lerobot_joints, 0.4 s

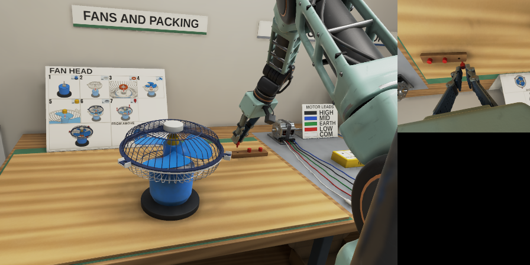R joints -8 51 -23 77 51 41 -67, 733 1 87, 39 21 -89, -47 88 0, 12. Torso joints 331. Base. Camera -163 246 447, 93 -11 -36, -9 -99 7
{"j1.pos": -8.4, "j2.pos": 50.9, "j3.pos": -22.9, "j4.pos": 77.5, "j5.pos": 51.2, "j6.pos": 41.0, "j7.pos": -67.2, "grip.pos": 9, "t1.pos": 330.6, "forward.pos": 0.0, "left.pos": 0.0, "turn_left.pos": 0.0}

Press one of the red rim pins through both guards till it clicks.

{"j1.pos": -9.7, "j2.pos": 40.4, "j3.pos": -21.1, "j4.pos": 82.8, "j5.pos": 45.8, "j6.pos": 49.0, "j7.pos": -75.5, "grip.pos": 0, "t1.pos": 330.9, "forward.pos": 0.0, "left.pos": 0.2, "turn_left.pos": 0.0}
